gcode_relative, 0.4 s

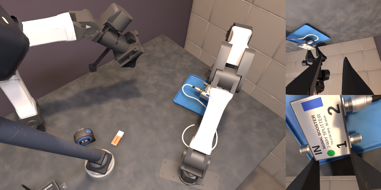R 462 -349 47, -1 -2 -100, 43 90 -2, 59. L 337 -6 208, 49 -48 -73, 83 51 22, 42. Camera -240 -221 783, 60 17 -78, 28 -96 0

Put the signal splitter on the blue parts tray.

T1 G91 G1 X0.3 Y0.0 Z-2.0 A0.0 B0.2 C-0.1 S49.4
